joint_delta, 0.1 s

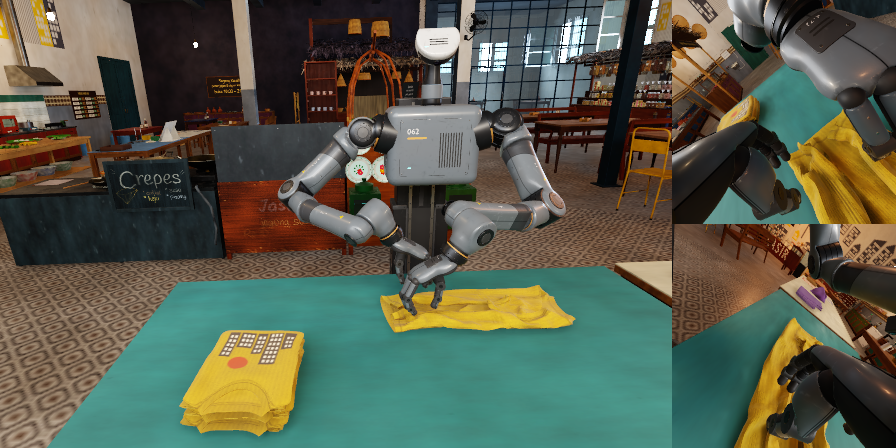R joints 9 52 -31 113 -101 65 123, 366 -93 872, 1 1 -100, 1 100 1, 40, tips 17 18 124, 26 75 125, 6 75 125, -15 75 121. L joints 39 20 -50 94 60 -67 -27, 507 -91 875, 0 -1 -100, -7 100 -1, 39, tips 17 -20 123, 26 -75 125, 6 -76 124, -15 -76 121. Torso joints 700. Base. Camera 1348 -259 1367, -95 -4 -32, -3 100 -3

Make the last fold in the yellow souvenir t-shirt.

R473525521483533494448499t500500500i500500500m500500500r500500500 L511463480463478518515501t500500500i500500500m500499500r500500500 B500500500
